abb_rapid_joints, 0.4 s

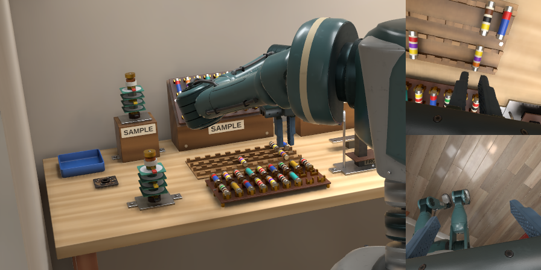R joints -6 118 27 128 124 -87 46, 306 -294 289, 0 0 -100, 0 -100 0, 110. L joints 27 66 -23 95 70 -98 -121, 420 449 60, -1 -2 -100, 70 -72 1, 17. Torso joints 372. Base. Camera -1017 -179 648, 81 48 -34, 49 -87 -7
T_ROB_R: MoveAbsJ [-6.1,118.3,27.4,128.0,124.2,-87.3,45.6], vmax, fine, tool0;
T_ROB_R: g_MoveTo 110.0;
T_ROB_L: MoveAbsJ [26.6,65.6,-22.5,95.4,69.9,-97.9,-121.3], vmax, fine, tool0;
T_ROB_L: g_MoveTo 16.9;
Set_torso [372.4];
Set_base [0.0,0.0,0.0];

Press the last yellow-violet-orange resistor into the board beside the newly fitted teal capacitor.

T_ROB_L: MoveAbsJ [30.0,62.4,-24.9,89.1,66.4,-97.1,-125.0], vmax, fine, tool0;
